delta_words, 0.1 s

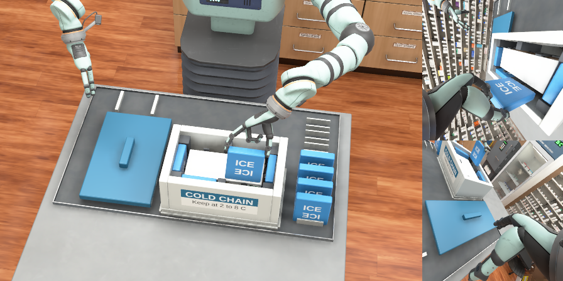R -340 1377 1382, 0 100 0, 29 0 -96, 81, tips 13 -16 101, 17 93 103, 3 95 103. L 109 1339 1097, -4 80 -59, 97 -11 -21, 46, tips 16 -11 106, 16 -29 61, 2 -110 99. Base. Camera 1579, 0 76 65, 100 0 0

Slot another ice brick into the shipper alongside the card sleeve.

R right 0t500500500i500501499m500500500 L left 1 near 4 tipnear 2 cw 1 tipright 1 close 15t499481497m501514506 B500500500
